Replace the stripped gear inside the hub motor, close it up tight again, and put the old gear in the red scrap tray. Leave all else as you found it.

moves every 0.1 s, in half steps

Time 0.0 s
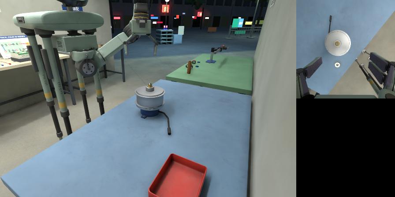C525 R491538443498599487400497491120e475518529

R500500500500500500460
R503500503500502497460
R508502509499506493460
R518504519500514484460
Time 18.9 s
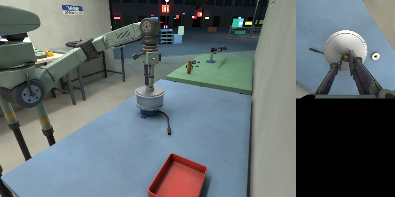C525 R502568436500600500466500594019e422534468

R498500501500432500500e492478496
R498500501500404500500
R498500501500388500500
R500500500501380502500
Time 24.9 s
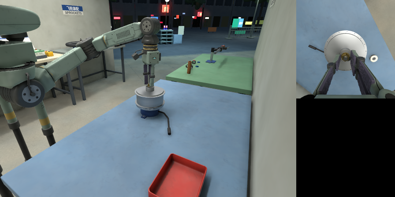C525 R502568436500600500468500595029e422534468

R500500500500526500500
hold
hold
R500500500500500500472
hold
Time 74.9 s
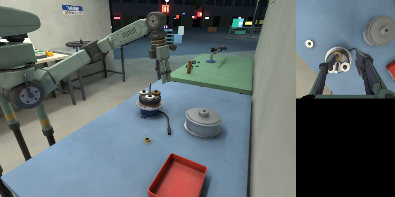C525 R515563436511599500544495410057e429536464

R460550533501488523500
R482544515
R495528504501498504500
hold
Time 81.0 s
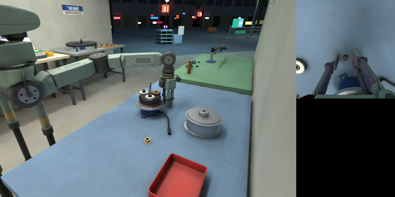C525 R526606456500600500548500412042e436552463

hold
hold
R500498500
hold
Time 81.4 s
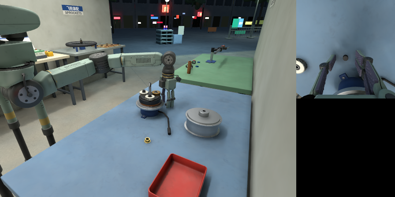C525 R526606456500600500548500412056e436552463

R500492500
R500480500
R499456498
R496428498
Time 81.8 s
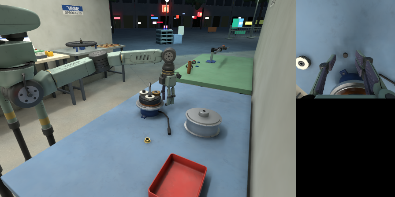C525 R526599455500600500548500412056e436549463

R491406492
R483392483
R469396469
R453402456
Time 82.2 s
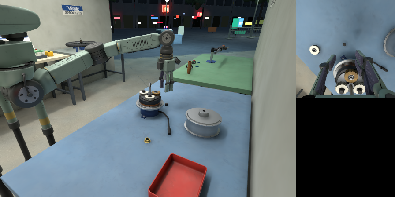C525 R521578451500600500548500412056e434539461

R443428448
R441454445
R453488456
R471516472
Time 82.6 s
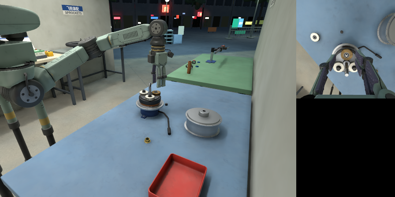C525 R510570441501600501548500412056e427532464

R487538488
R496548495
R500544500
R500536500
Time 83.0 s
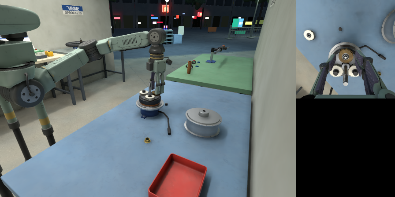C525 R510579440500600500548500412056e425536467

R500524500
hold
hold
hold
R500500500500500500460
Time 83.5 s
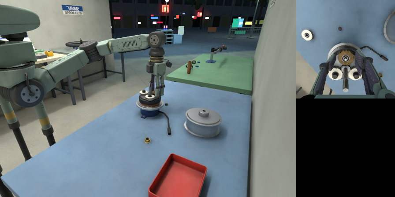C525 R510581440500600500548500412056e425538467

R500500500500500500460
R500500500500500500460
R500500500500500500460
R500500500500500500460
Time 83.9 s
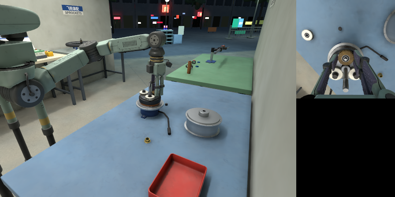C525 R510581440500600500548500412044e425538467

R500500500500500500490
R500500500500500500490
R500500500500500500490
R500494500
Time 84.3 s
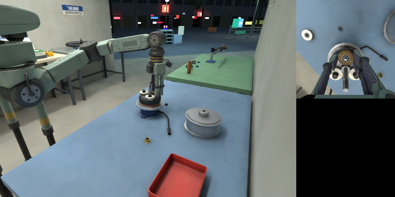C525 R510581440500600500548500412043e425538467

R500482500
R500462500
R500444500
R500426497
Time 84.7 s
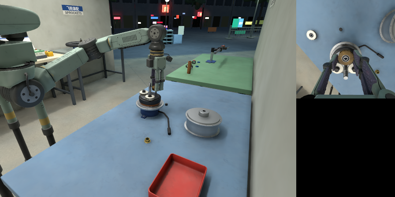C525 R510573440500600500548500412043e426534466

R501414492500502500500
R504412473500506500500
R506424445500510500500
R509440417500514500500
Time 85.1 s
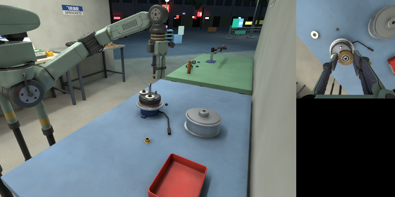C525 R510556432500600500544500410043e429526460

R510458397500518500500
R513472388500520500500
R513486388500520500500
R511494386500520500500
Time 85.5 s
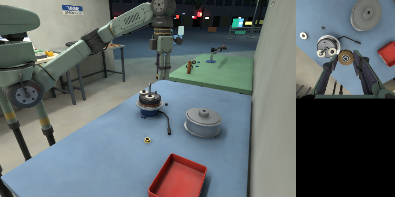C525 R513551409500600500531500405043e437522449

R510500384500522500500
R512506383500522500500e546508440
R513512385499520498500
R513518385499520498500
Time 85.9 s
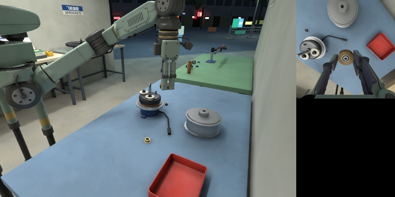C525 R516552385500600500516500401043e447523437

R511520386499520498500
R512526390500520500500
R513532388500520500500
R512540390500520500500
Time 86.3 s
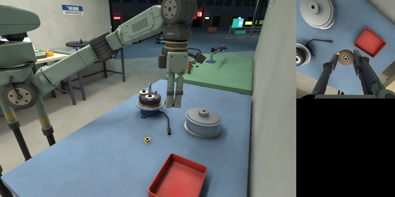C525 R518558362499600501502501400043e455525422

R511546392499520498500
R512552399499518498500
R510560403499518498500
R508572410499516498500
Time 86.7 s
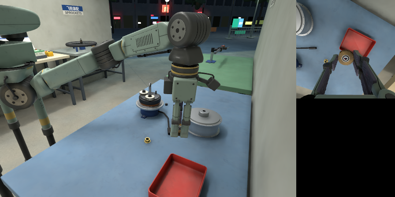C525 R521569341500600501488500401043e461531406

R508582420499514498500
R507588437499512498500
R505590456500508500500
R503576476
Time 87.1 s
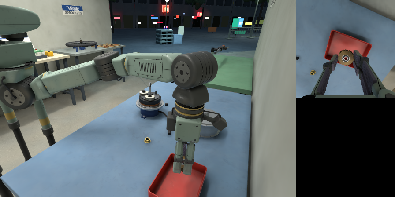C525 R522588329500600501481501402043e464539397

R501556489497502500500
R500530497
hold
hold
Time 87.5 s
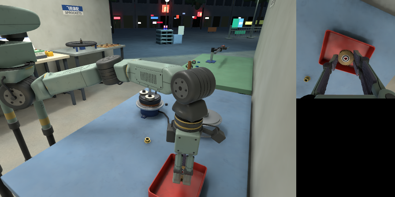C525 R522593328500600500480500402043e465543398

hold
R498512501
R498526501
R500540500
R500544500
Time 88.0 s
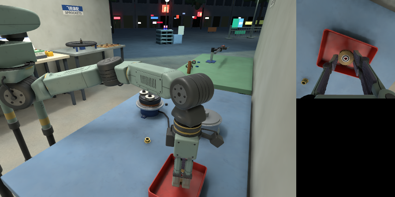C525 R522598328500600500480500402043e466545399

R500542500
R500532500
R500518500
hold
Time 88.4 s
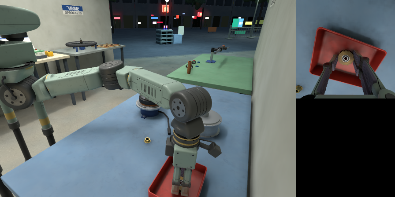C525 R522605328500600500480500402043e466549400

hold
R500502500500500500513
hold
hold
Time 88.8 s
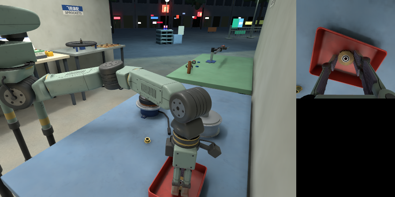C525 R522605328500600500480500402050e466549400

R500498500
hold
hold
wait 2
R500492500
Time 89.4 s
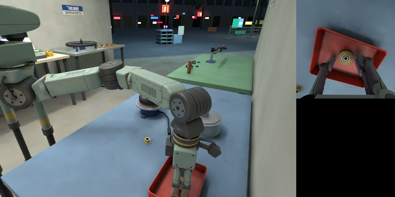C525 R522605328500600500480500402056e466549400

R500480500
R500462500
R500444500
R497426513500498500500
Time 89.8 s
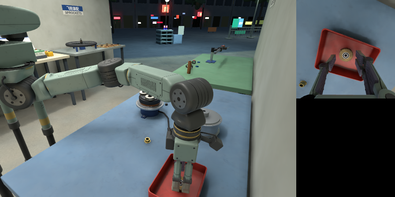C525 R522598329500600500480500402056e466545399

R496410529500494500500
R494410555501490502500
R492416572501488502500
R491428589500486500500
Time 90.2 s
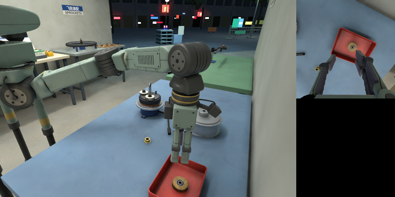C525 R521580338500600500486500401056e463536406

R489436593500484500500
R488444601501482502500
R487452602501484502500
R487456605501484502500
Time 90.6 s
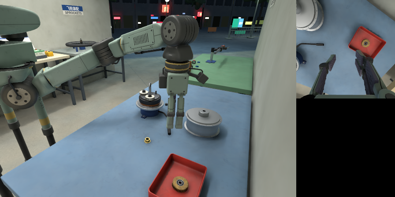C525 R518567359501600500498500400056e457529421

R486460608501482502500
R489464611500480500500
R488472610500480500500e461494569
R487474612501480502500
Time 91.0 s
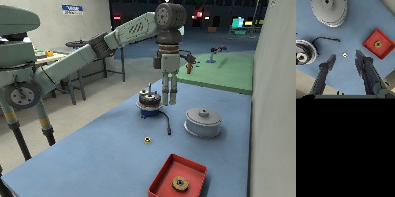C525 R515560381501600500512500401056e448526437

R487478612501482502500
R487482615501482502500
R486486614500482500500
R487490612500480500500
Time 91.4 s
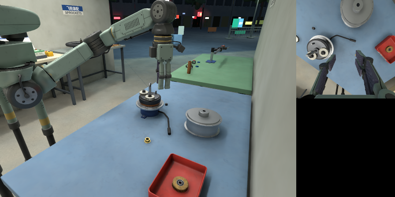C525 R512556405501600500525500403056e439525449

R486494614501480502500
R486498614501480502500
R487504615500480500500
R486510617500480500500
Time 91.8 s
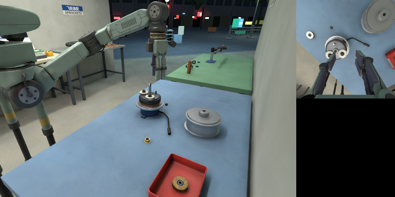C525 R509555429500600500539499408056e429526459

R487516612501482502500
R488522610501482502500
R487530612500482500500
R486538608500482500500
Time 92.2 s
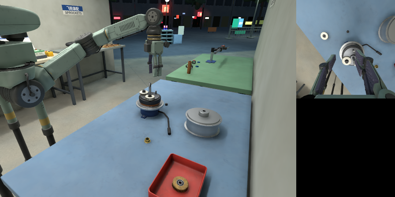C525 R506560452500600499550499414056e422529466

R487548605500482500500
R489560598503484500500
R489570590502484499500
R490584579502486499500
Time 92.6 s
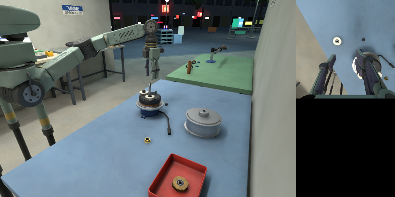C525 R503571472500600500560500420056e416535471

R493594563500490500500
R496598545501494502500
R498596528502496499500
R497580513502498499500
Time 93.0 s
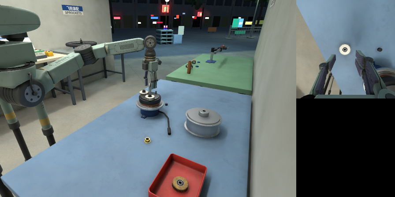C525 R502591483500600500565500424056e413545476

R498558504
R500530500
hold
hold
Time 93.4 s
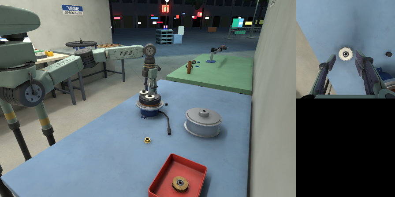C525 R502599483500600500565500424057e412548477

R500500500
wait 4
R503504500
R504510502
R504520502
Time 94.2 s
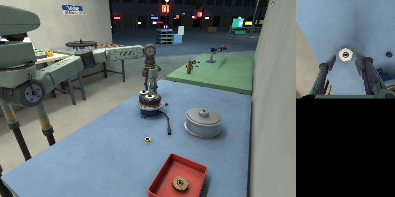C525 R502600483500600500565500424056e413549477

R501526502
R500526500
R500520500
R500510500
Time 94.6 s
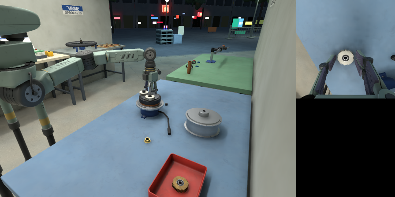C525 R503605483500600500565500424057e413551478

hold
hold
R500500500500500500460
R500500500500500500460
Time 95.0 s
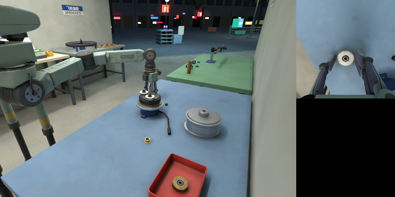C525 R503606483500600500565500424055e413551478

R500500500500500500460
R500500500500500500460
R500500500500500500460
R500500500500500500490
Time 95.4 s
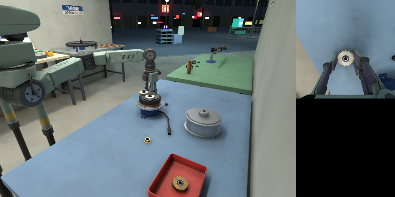C525 R503606483500600500565500424044e413551478

R500500500500500500490
R500500500500500500490
R500498500
R500488500
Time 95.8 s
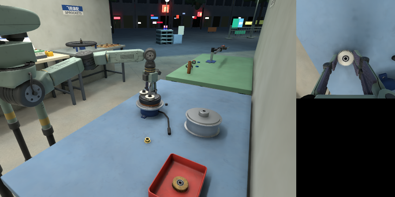C525 R503605483500600500565500424043e413551478

R500472497
R501446492
R503424482500502500500
R506408466500504500500
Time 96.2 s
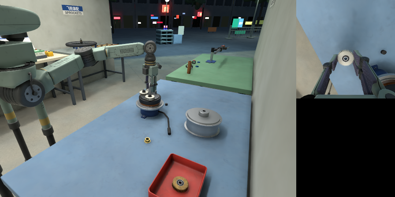C525 R503593481500600500564500423043e413546476

R507408450498506501500
R510412431498510501500e522462479
R512426422500512500500
R513438410500512500500
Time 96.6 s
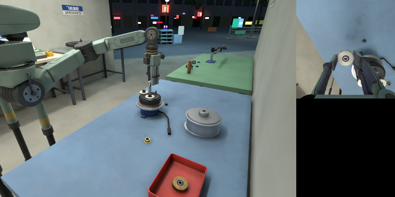C525 R505576467501600500559500419043e417538472

R514448405500512500500
R516462398498514501500
R514478399498514501500
R512500414500512500500
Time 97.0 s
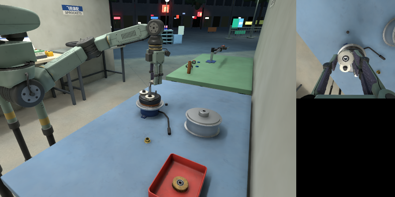C525 R508569446500600500551500414043e423533467

R509516440500510500500
R506528466
R503528487
R499518498
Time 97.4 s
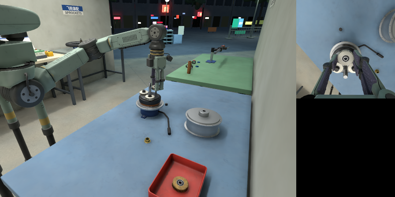C525 R510574440500600500548500412043e426535466

hold
hold
R501500502
hold
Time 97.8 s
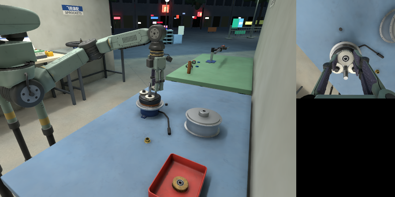C525 R510575440500600500548500412043e426535466

R501506502
R501510502
R500514503
R498514501
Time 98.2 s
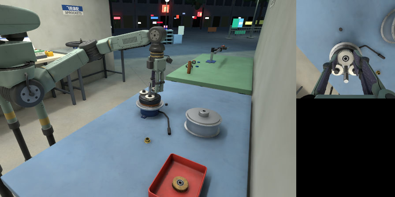C525 R510577440500600500548500412043e426536466

R500518500
R501522502
R500522500
R498518501
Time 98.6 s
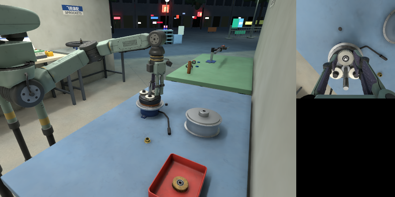C525 R510581440500600500548500412043e426538467

hold
hold
R501502502500500500511
hold
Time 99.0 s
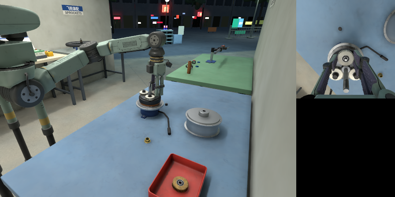C525 R510582440500600500548500412046e425538468

hold
hold
hold
hold
R499496498
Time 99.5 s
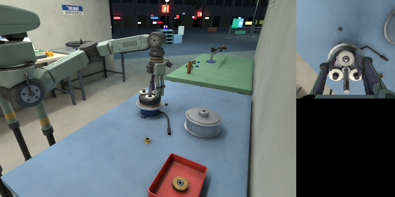C525 R510582440500600500548500412054e425538468

R499486498
R500474500
R500456500
R503448503
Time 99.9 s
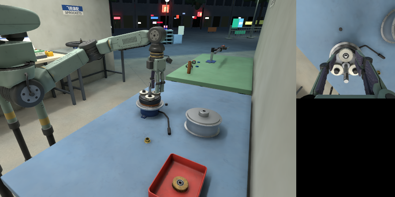C525 R510575440500600500548500412054e426536467

R513458512
R526480525
R546514542
R559542555
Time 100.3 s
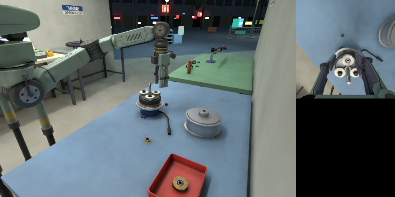C525 R516573447500600500548500412054e429534463

R559570555
R551588548
R534596534
R518594519
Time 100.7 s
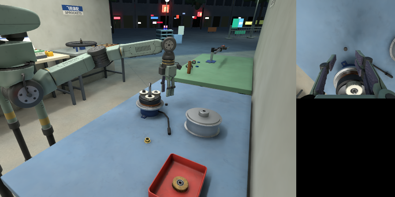C525 R525591456499600499548500412054e436543461

R508572506
R501546502
R500520500
R500506500
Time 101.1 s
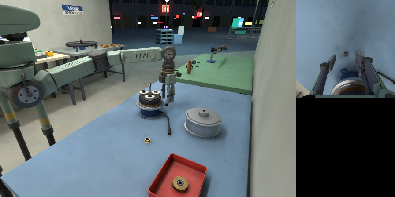C525 R526599456500600500548500412054e436548462

hold
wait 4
R499506498500500500474
R499512498
R499522498
